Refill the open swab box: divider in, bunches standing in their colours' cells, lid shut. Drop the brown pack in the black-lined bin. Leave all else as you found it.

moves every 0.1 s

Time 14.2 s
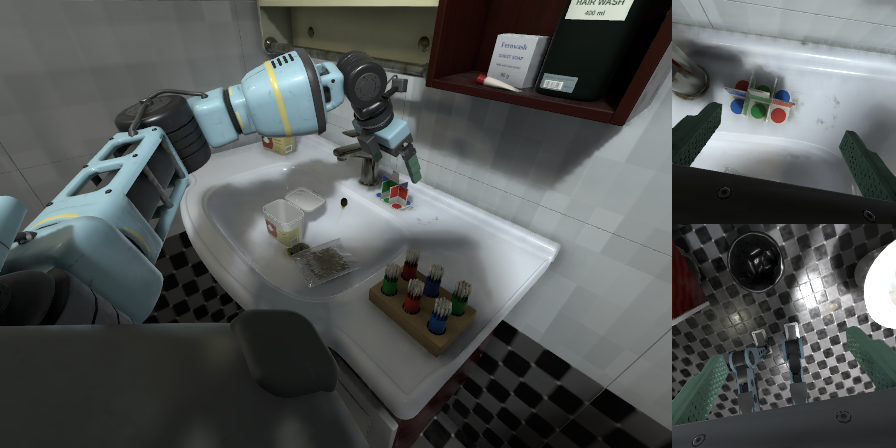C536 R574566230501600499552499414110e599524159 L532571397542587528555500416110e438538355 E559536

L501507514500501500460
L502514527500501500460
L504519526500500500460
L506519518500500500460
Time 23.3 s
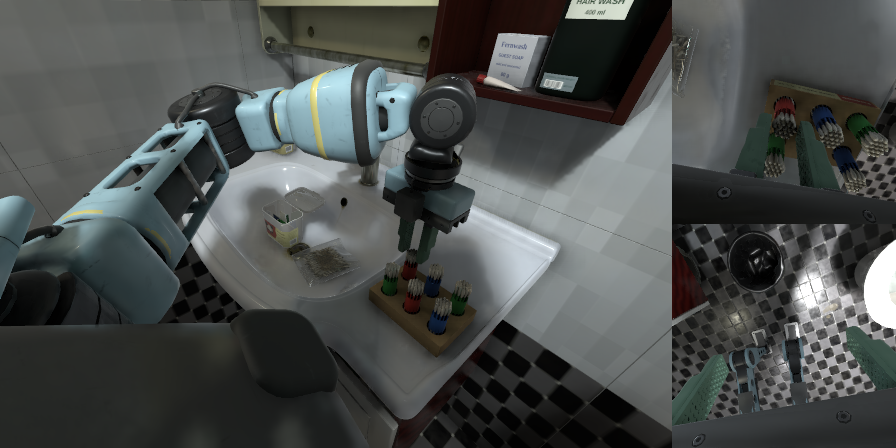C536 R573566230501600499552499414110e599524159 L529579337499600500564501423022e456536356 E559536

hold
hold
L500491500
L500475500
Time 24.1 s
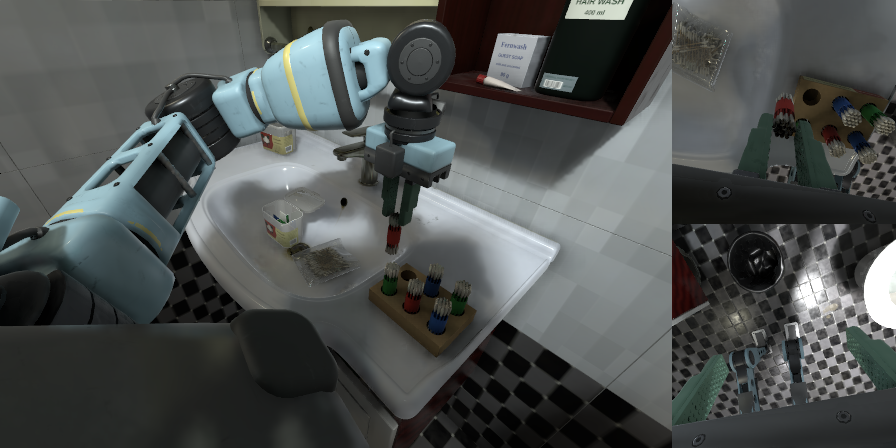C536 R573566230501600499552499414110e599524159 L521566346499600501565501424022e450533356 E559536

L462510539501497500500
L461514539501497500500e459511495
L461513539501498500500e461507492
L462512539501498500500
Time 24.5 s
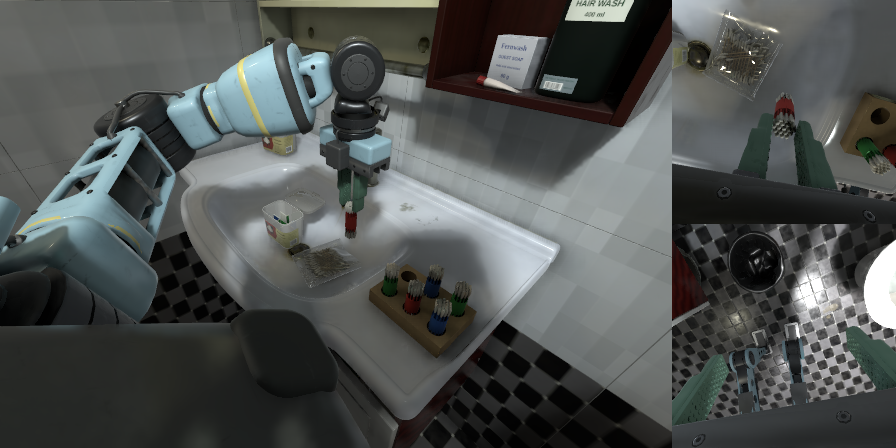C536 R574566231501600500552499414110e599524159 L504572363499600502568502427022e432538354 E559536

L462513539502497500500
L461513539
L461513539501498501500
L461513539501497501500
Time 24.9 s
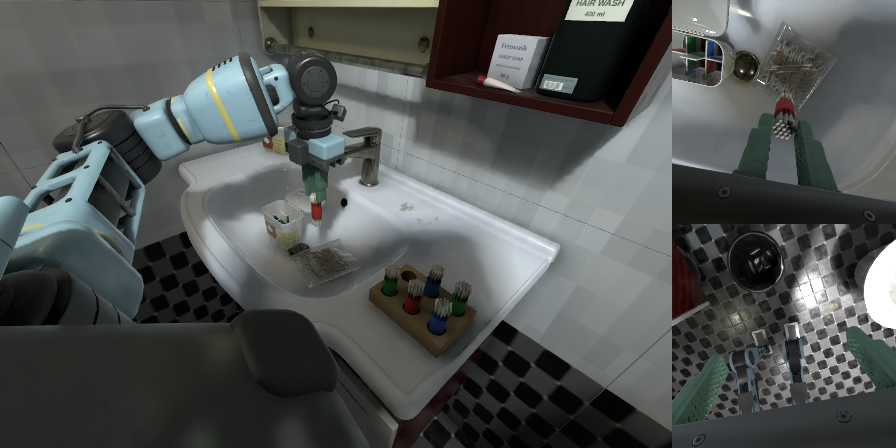C536 R574566230501600499552499414110e599524159 L487578380499600503571503429022e420542350 E559536

L462513538502498500500
L463514537502499500500
L467514533501499500500
L474512527
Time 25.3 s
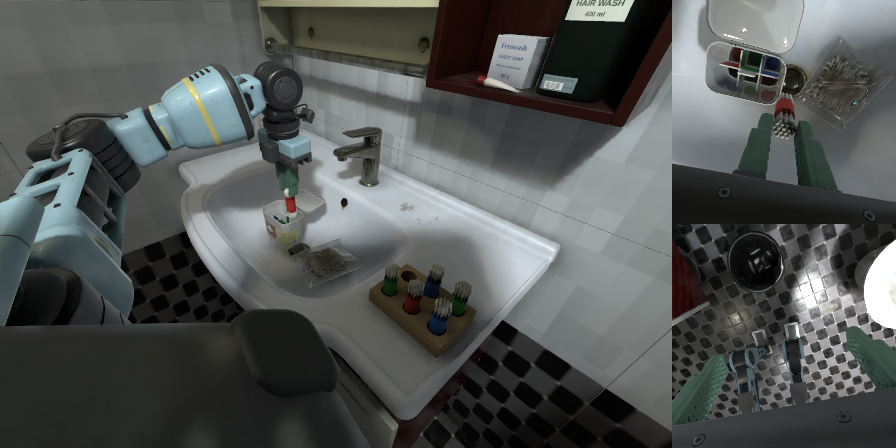C536 R574566230501600499552499414110e599524159 L472584395499600504572504431022e413544346 E559536

L483508518
L492503507
hold
L501500500
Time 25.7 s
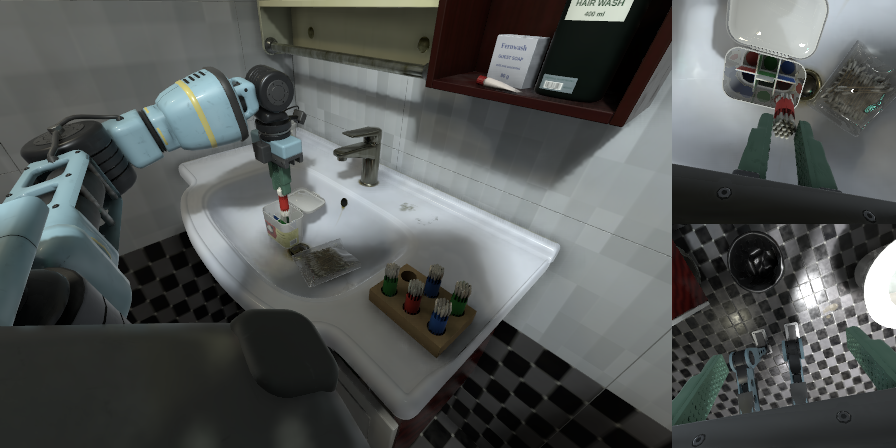C536 R574566230501600499552499414110e599524159 L469585398499600505572504431022e412544346 E559536

hold
hold
L499510500499500501500
L498521500498501501500
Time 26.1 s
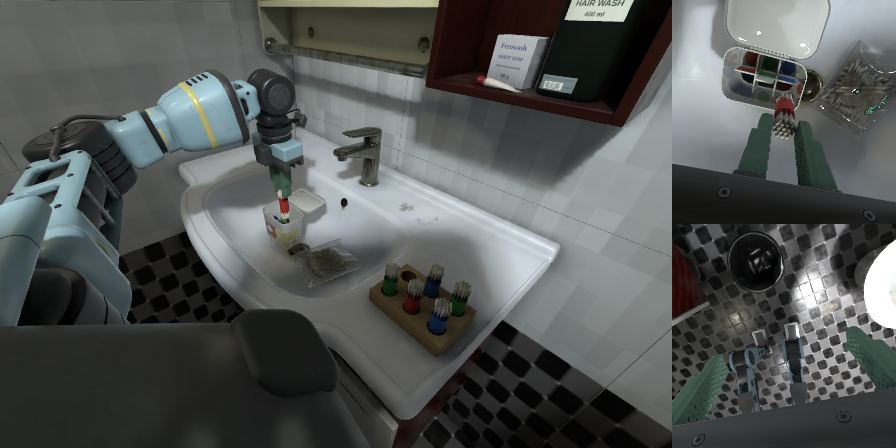C536 R574566231501600499552499414110e599524159 L469588398498600504572504430022e412544346 E559536

L499526501
L499526501
L499526501
L499525501
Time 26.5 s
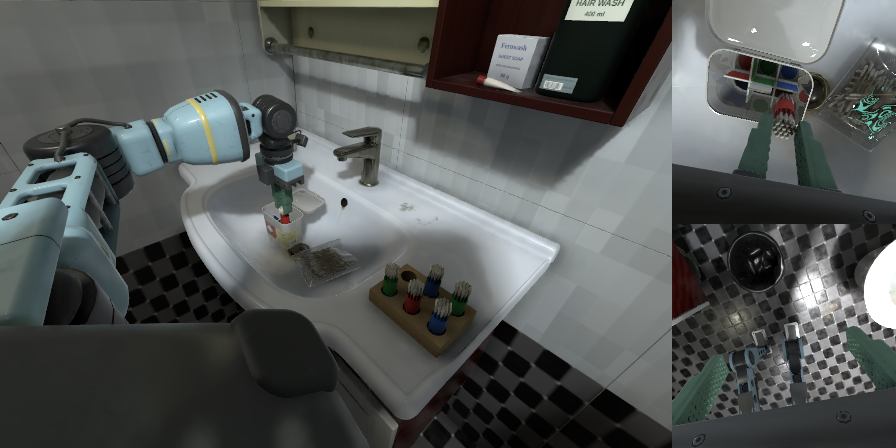C536 R574566230501600499552499414110e599524159 L468599399498600503571503430022e411545345 E559536

L500521501
L500515500
L500508500
hold
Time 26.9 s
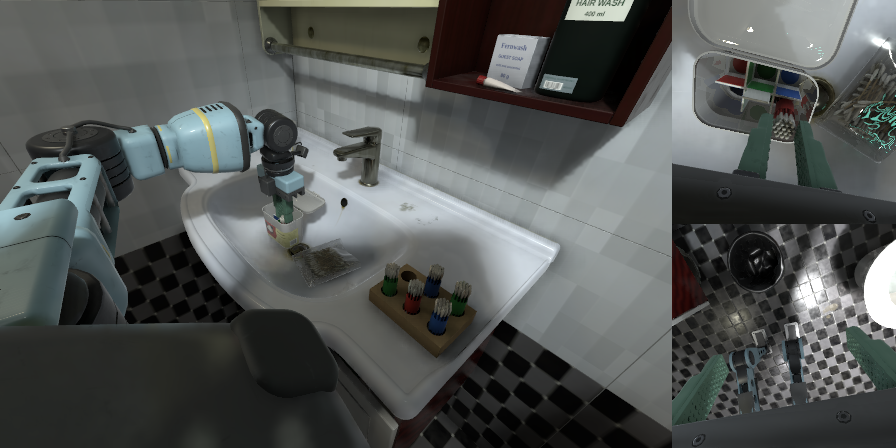C536 R574566230501600499552499414110e599524159 L468605399498600503571503430022e411545345 E559536

L500500500
hold
L500500500500500500512
hold
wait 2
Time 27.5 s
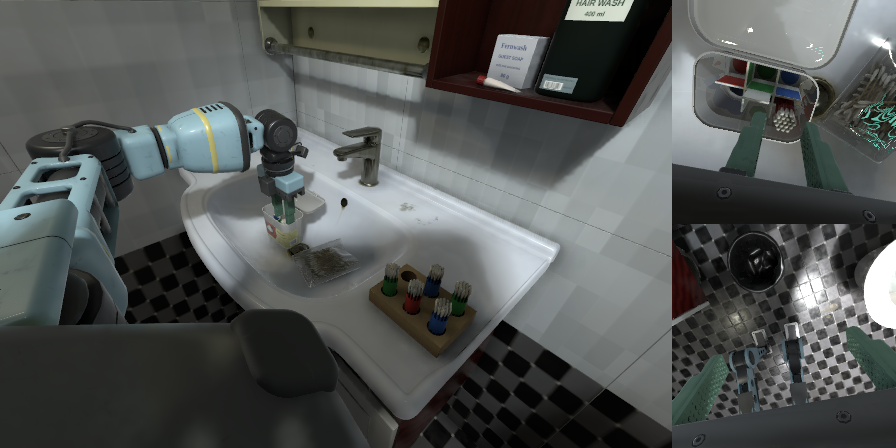C536 R574566230501600499552499414110e599524159 L468605399498600503571503430034e411545345 E559536

L500497500
L502484498
L505470494
L513466482499501500500
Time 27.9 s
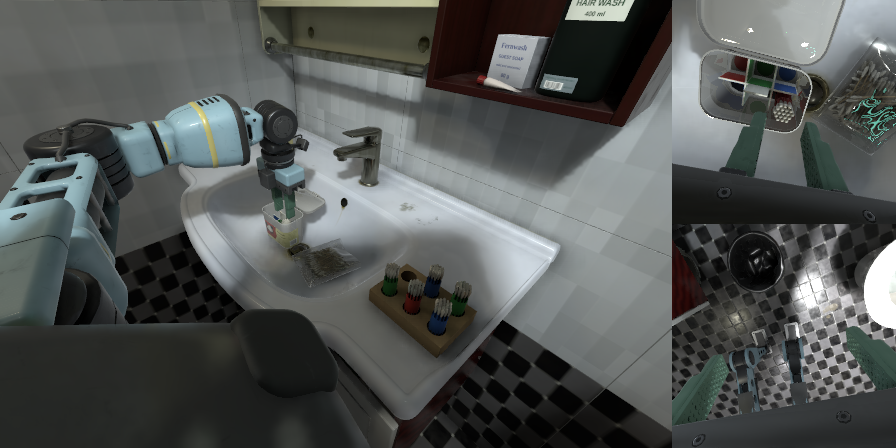C536 R574566230501600499552499414110e599524159 L469598398498600503571503430034e411545345 E559536

L522468470499502500500
L528474462499502500500
L531479459499502500500
L532481458499502500500
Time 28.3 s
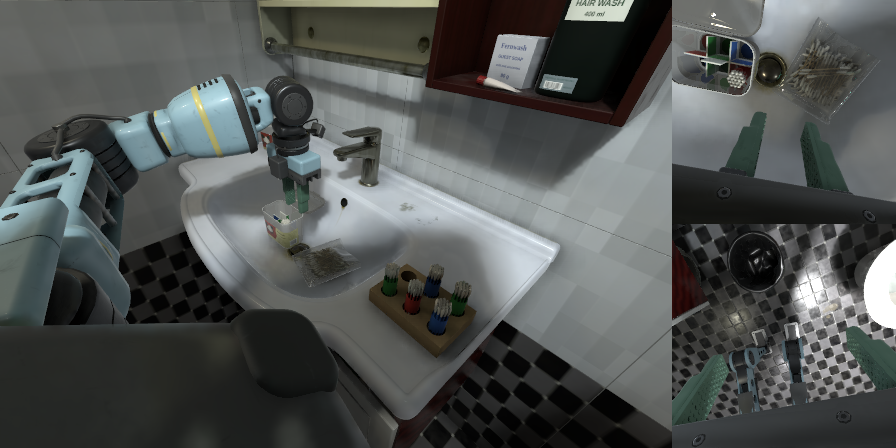C536 R574566230501600499552499414110e599524159 L480587383498600502569503428034e413544346 E559536

L532481458499502500500
L532481458499503500500
Re499500500 L532482458498503500500e522493510
L532482458498502500500e525491509
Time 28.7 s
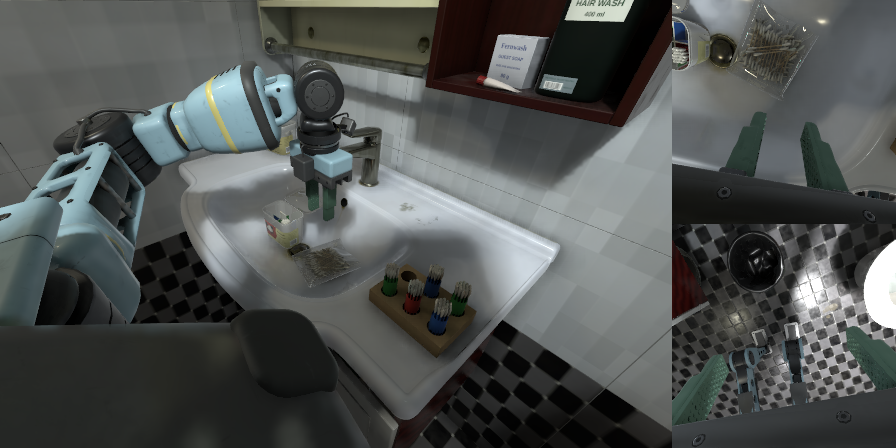C536 R574566231501600499552499414110e599524159 L492579367498600502567502425034e421542350 E559536

L532482458499502500500e529489509
L532486457499502500500e532488508
L533489457
L532493457499501500500
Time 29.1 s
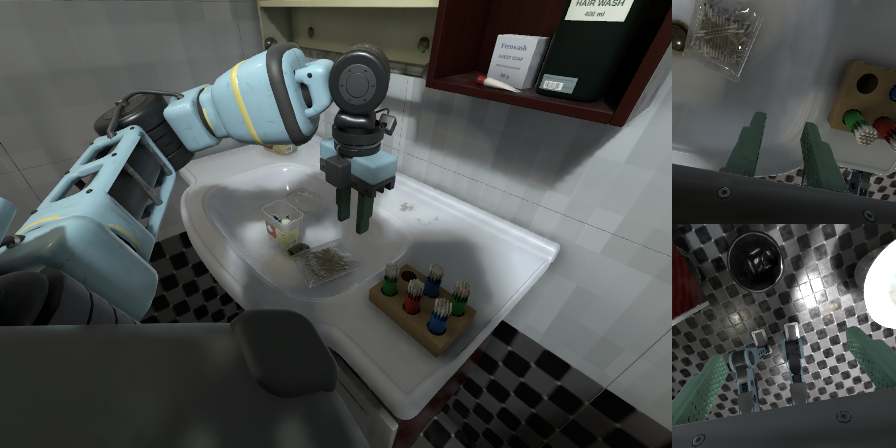C536 R574566230501600499552499414110e599524159 L508572346498600501565502424034e435537354 E559536

L531496458
L527499464
L521501473
L511502486
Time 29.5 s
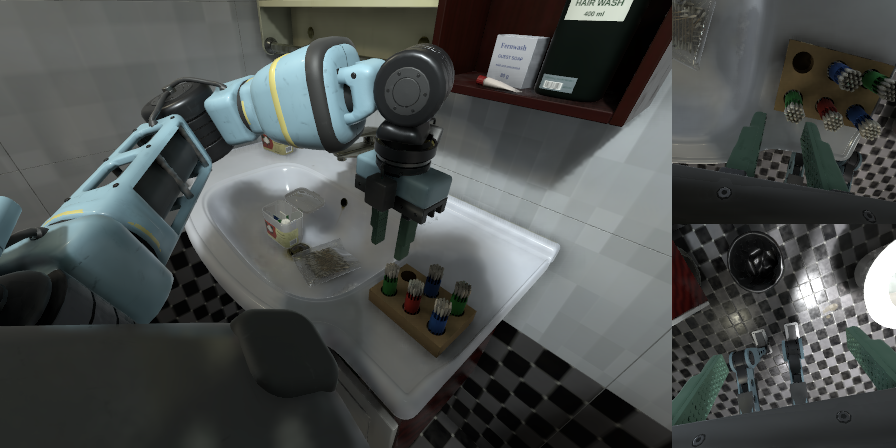C536 R574566231501600499552499414110e599524159 L519571330498600500564501423034e449534356 E559536

L503501496
L500500500
hold
L500501500
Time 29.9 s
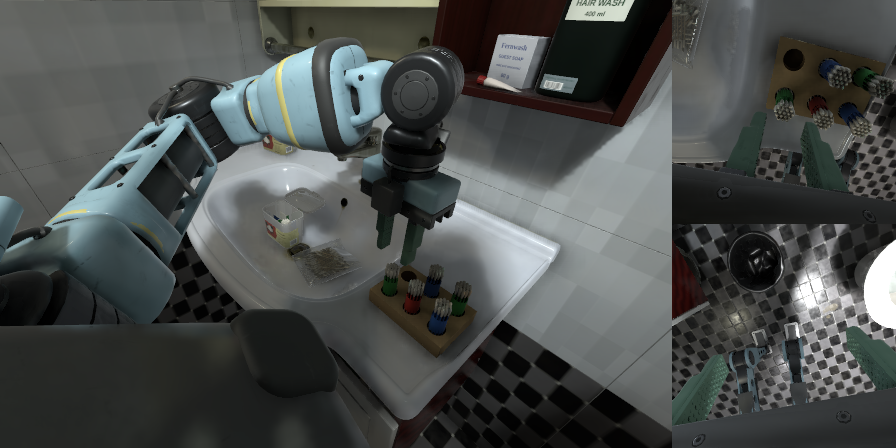C536 R574566230501600499552499414110e599524159 L520571329498600500564501423034e451534356 E559536

L500510501
L500518501499500499500
L500519501
L500516501
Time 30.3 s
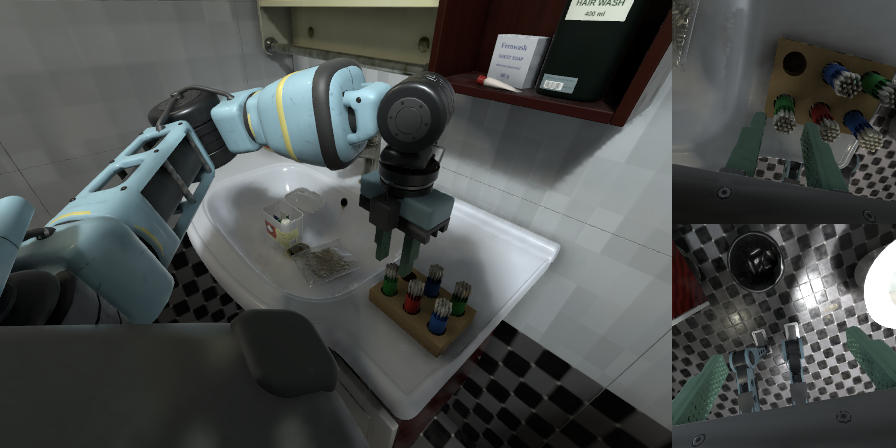C536 R574566230501600499552499414110e599524159 L520578330499600499564500423034e449536356 E559536

L500509500
hold
hold
L500500500500500500486
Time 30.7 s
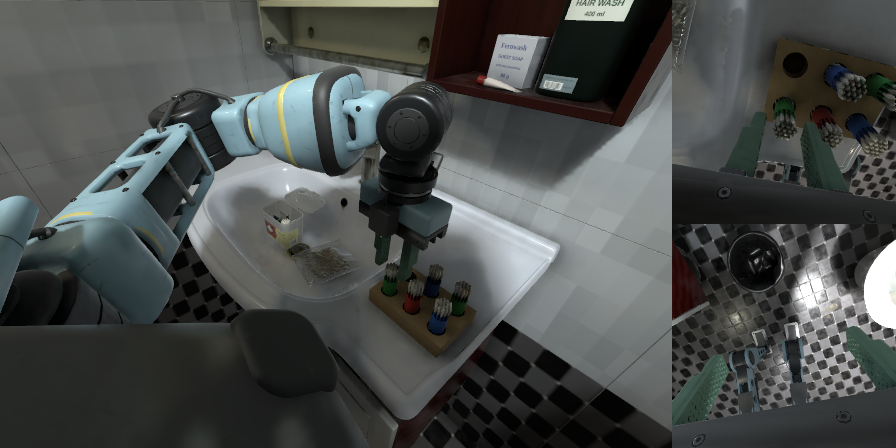C536 R574566230501600499552499414110e599524159 L520580330499600499564500423032e449537356 E559536

hold
hold
hold
L500497500
L500484500e501492499
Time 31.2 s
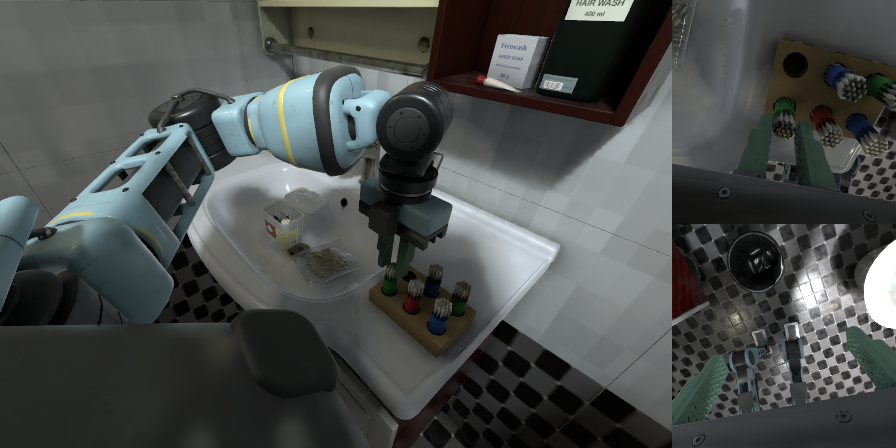C536 R574566230501600499552499414110e599524159 L520579330499600499564500423022e449537356 E559536

L498471502e501486498
L491467512
L482473523501499500500
L473489534501498500500
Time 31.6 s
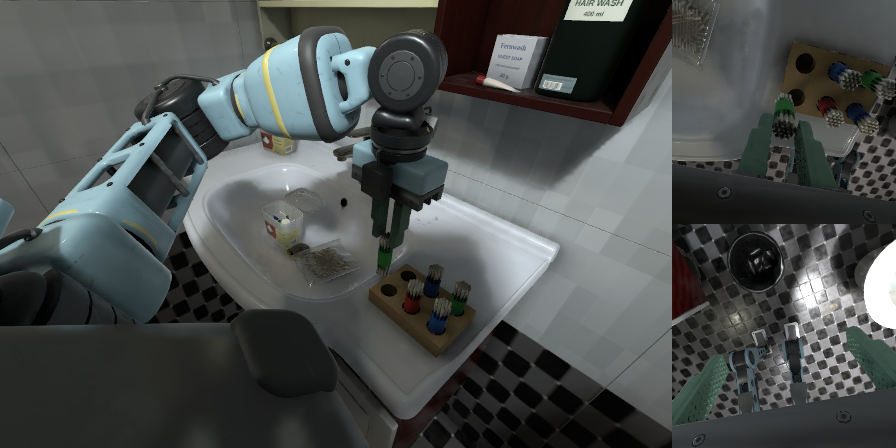C536 R574566231501600500552499414110e599524159 L516567335499600499564500424022e445533356 E559536

L469504540
L468510542501498501500
L468511542501498501500
L468511542501498500500
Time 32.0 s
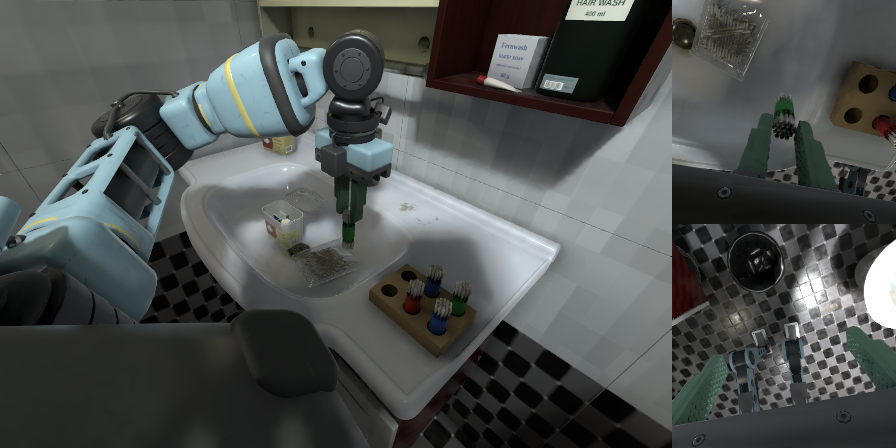C536 R574566230501600499552499414110e599524159 L503570352499600500566501425022e430538353 E559536

L467511542501498500500
L467510542501498501500
L468510542501498501500
L468511542501498500500
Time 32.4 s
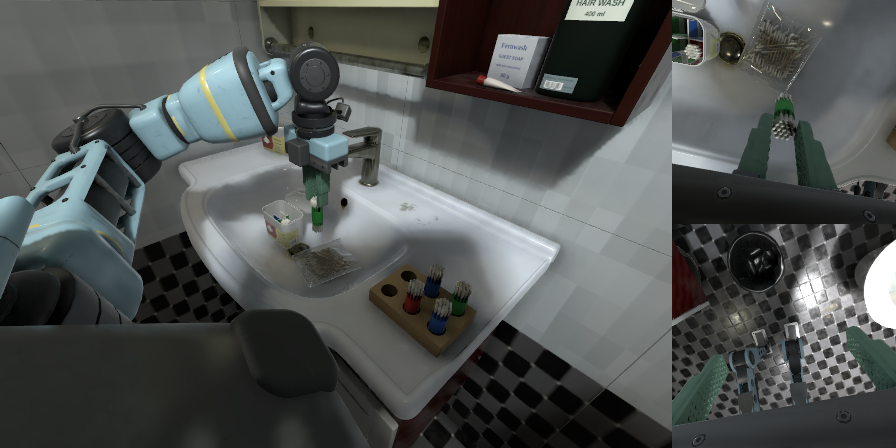C536 R574566230501600500552499414110e599524159 L489574371498600501569502427022e419542349 E559536

L468511541501498500500
L467511542502498500500
L468511542
L469512541501499501500
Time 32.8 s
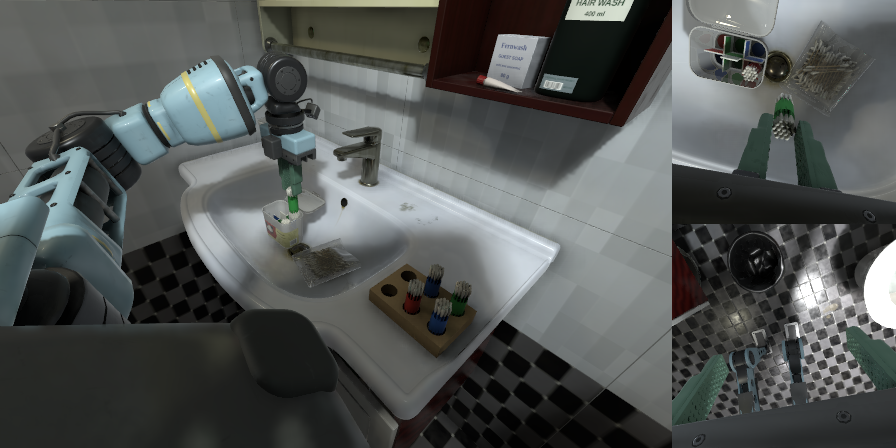C536 R574566230501600500552499414110e599524159 L474579389499600502570502429022e413544346 E559536

L471513538
L475513532501499500500
L482510524
L490505513
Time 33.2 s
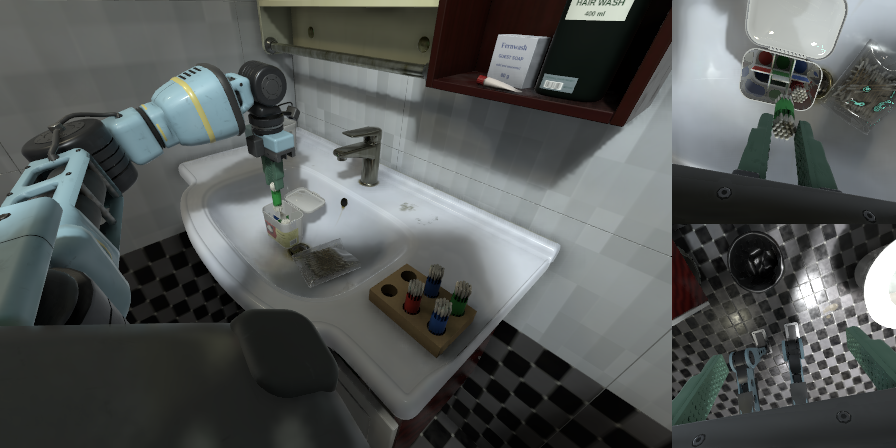C536 R574566230501600499552499414110e599524159 L464584402498600502571503430022e412544346 E559536

hold
hold
L501500500
L500502500
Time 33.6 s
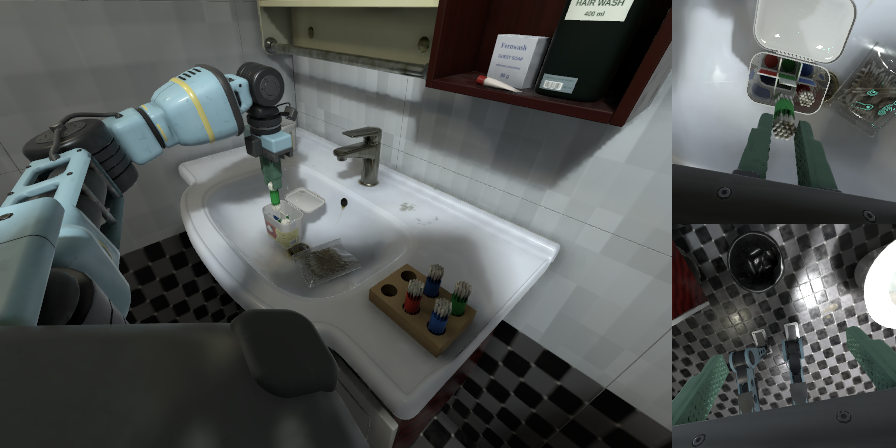C536 R574566230501600499552499414110e599524159 L463585404498600503571503430022e412544346 E559536

L500511500
L500520500500501500500
L500525501
L500526501
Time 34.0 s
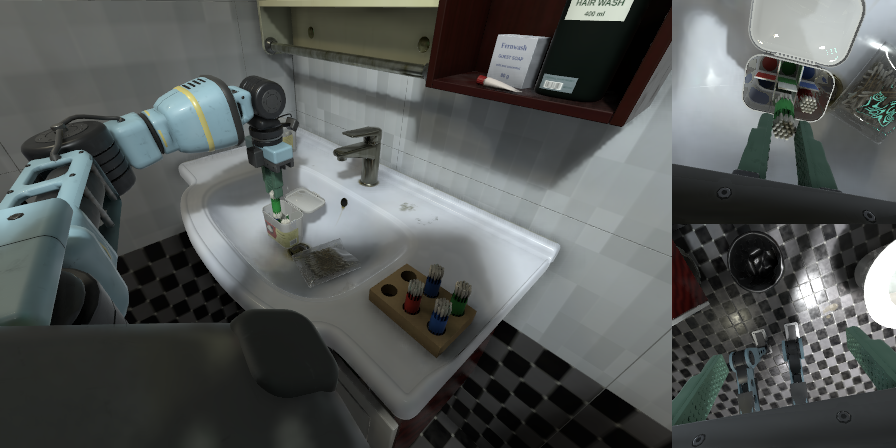C536 R574566230501600499552499414110e599524159 L463592404498600503571503429022e411544346 E559536

L499526500
L499525500500500500500
L500521501
L500516501
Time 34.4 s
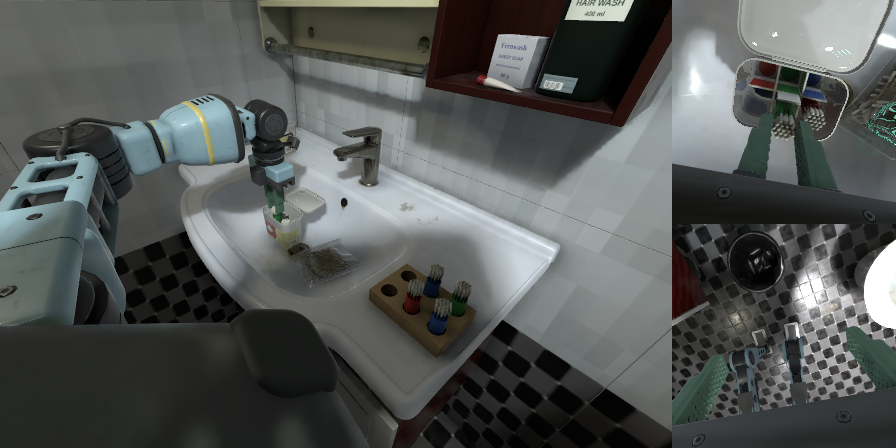C536 R574566230501600499552499414110e599524159 L462602404498600502571503429022e411545345 E559536

L500509500
hold
hold
hold
L500500500500500500511
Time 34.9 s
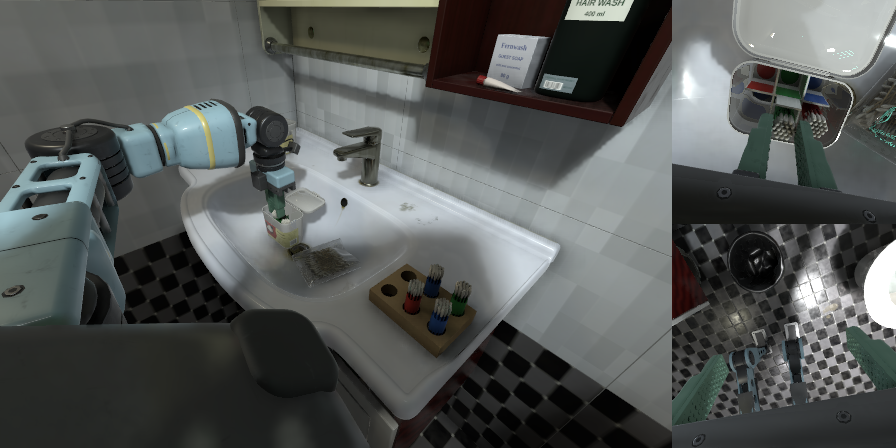C536 R574566230501600499552499414110e599524159 L463605404498600503571503429022e411545345 E559536

hold
hold
hold
L501492499
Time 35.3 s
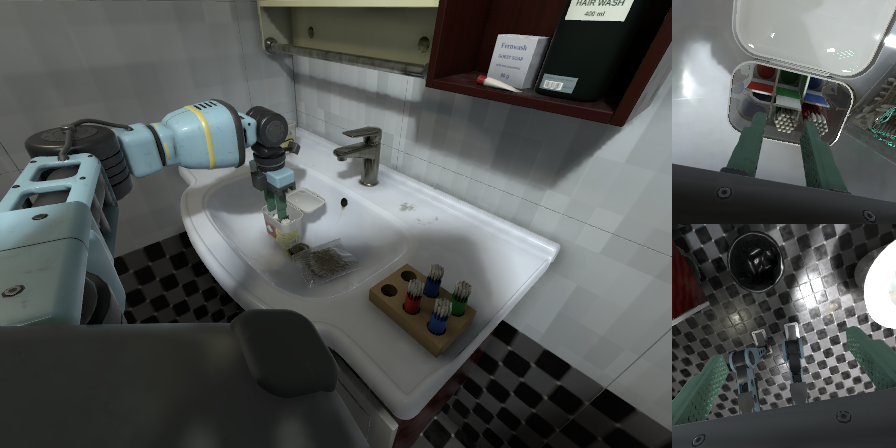C536 R574566230501600499552499414110e599524159 L463605404498600503571503429033e411545345 E559536

L502478498
L509469491
L520468480499501500500
L529474470
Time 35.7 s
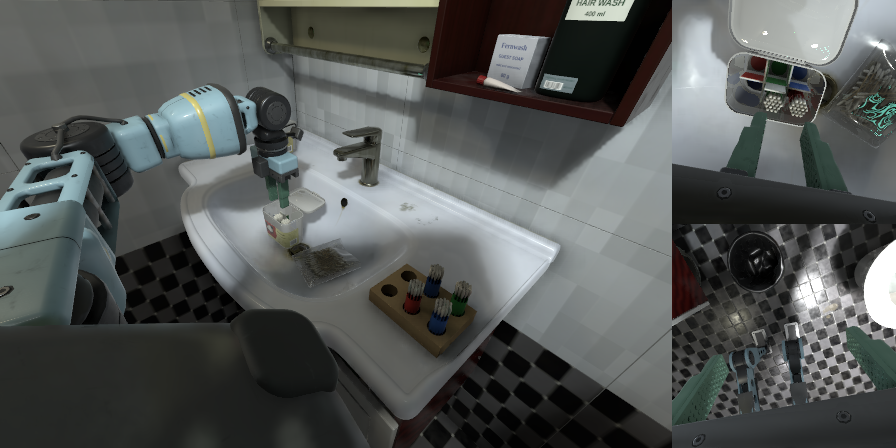C536 R574566230501600499552499414110e599524159 L467594400498600502570503429033e411544346 E559536

L534481466499502500500
L536485464
L536486463499502500500
L536486463
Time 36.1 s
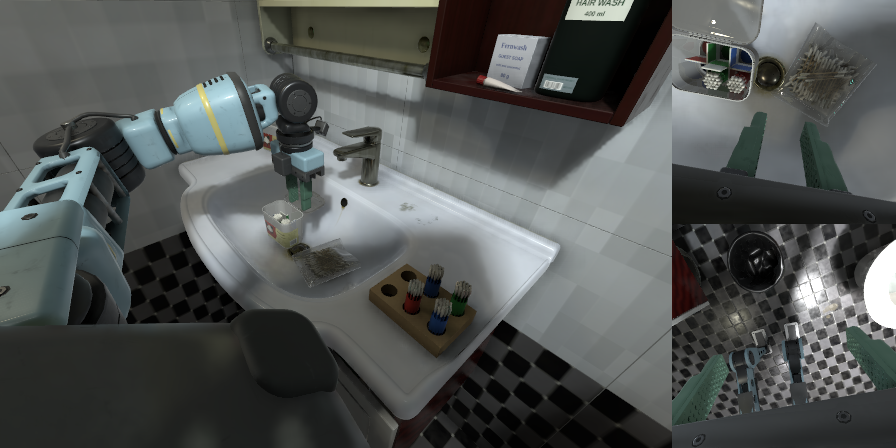C536 R574566230501600499552499414110e599524159 L482586384498600502568503427033e415544348 E559536

L536486464499501499500
L536487464499502499500
Re499500500 L536487463e525495510
L536486463499502500500
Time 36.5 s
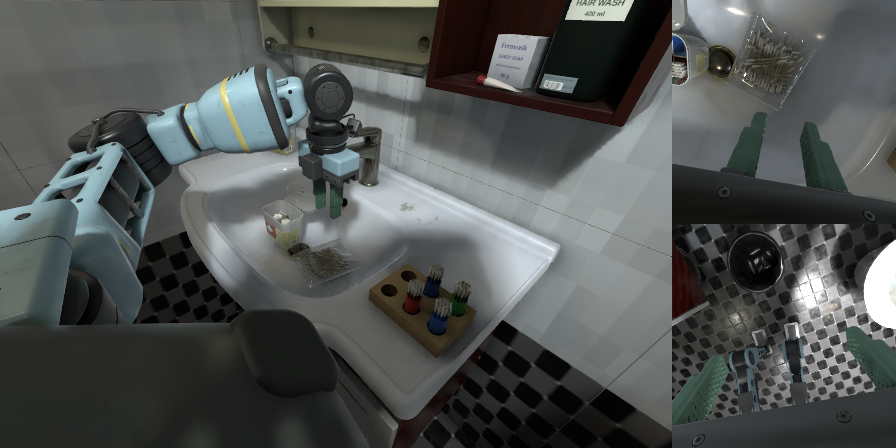C536 R574566230501600499552499414110e599524159 L495581370499600501567502426033e424543352 E559536

L536485464
L536487464499501500500
L536488463498501500500
L536489463499502499500
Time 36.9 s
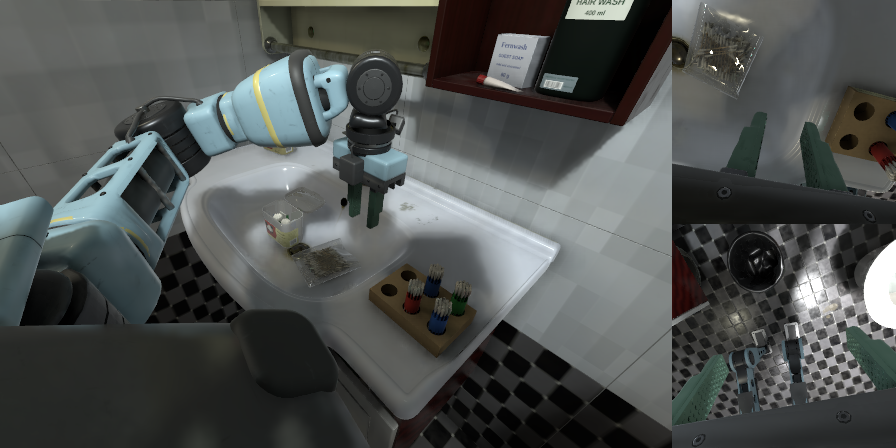C536 R574566230501600499552499414110e599524159 L513574352498600500565501424033e439540355 E559536

L537492463e539492505
L537494463499501500500e541492502
L536497464e542493500
L532500467e538495498
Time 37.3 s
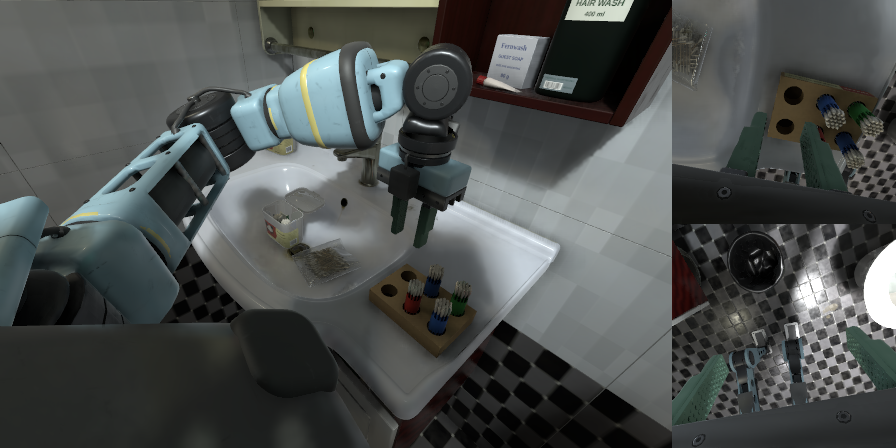C536 R574566230501600499552499414110e599524159 L529572337498600499564500423033e457537356 E559536

L526501473
L517501483
L507501493
hold
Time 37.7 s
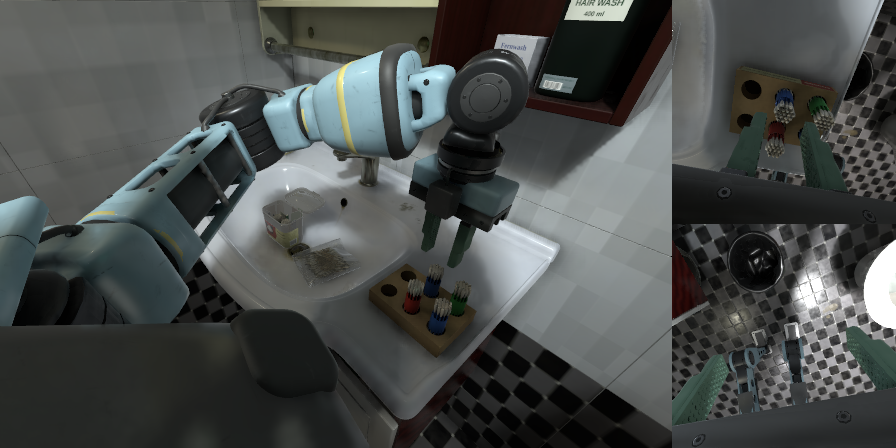C536 R574566230501600499552499414110e599524159 L536572329498600499564500423033e467536355 E559536

hold
hold
hold
L500509500
